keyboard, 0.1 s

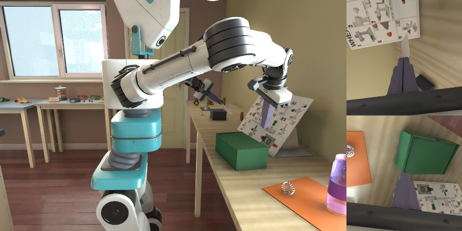R 343 209 738, 12 91 41, -25 -37 89, 0. L 290 213 1279, 76 56 34, -58 81 -5, 0. Base. Camera 420, 0 23 97, 100 0 0

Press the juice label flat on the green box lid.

L> d1 s24
